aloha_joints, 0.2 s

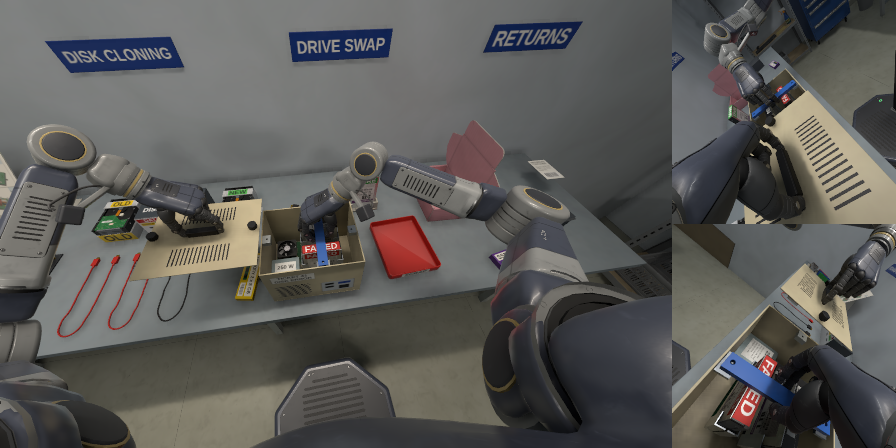R joints 36 75 -83 92 97 -67 -37, 449 -28 974, 0 0 -100, 2 100 0, 22, tips 15 27 125, 24 64 126, 6 64 126, -10 41 66, -21 39 60. L joints 55 70 -60 84 101 -102 -61, 458 237 1042, 0 0 -100, 3 100 0, 44, tips 15 -7 124, 15 -86 126, 6 -45 63, -10 -43 56, -22 -42 51. Torso joints 601. Base. Head -10 52. Camera 109 -12 1455, 60 -11 -79, -17 -98 0
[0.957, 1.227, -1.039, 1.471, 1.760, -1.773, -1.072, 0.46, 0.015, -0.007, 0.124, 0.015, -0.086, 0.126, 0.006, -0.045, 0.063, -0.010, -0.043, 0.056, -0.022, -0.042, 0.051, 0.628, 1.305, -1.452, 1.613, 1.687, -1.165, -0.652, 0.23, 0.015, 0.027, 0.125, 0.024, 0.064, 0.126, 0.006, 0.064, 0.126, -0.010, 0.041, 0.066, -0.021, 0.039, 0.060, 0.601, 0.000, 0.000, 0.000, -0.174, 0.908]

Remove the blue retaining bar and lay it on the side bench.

[0.957, 1.230, -1.037, 1.472, 1.762, -1.774, -1.070, 0.30, 0.016, -0.025, 0.123, 0.016, -0.069, 0.125, 0.006, -0.045, 0.063, -0.010, -0.044, 0.055, -0.022, -0.041, 0.051, 0.629, 1.304, -1.453, 1.614, 1.686, -1.165, -0.652, 0.03, 0.019, 0.062, 0.109, 0.021, 0.046, 0.118, 0.005, 0.047, 0.117, -0.010, 0.041, 0.063, -0.021, 0.039, 0.057, 0.601, 0.000, 0.000, 0.000, -0.173, 0.907]
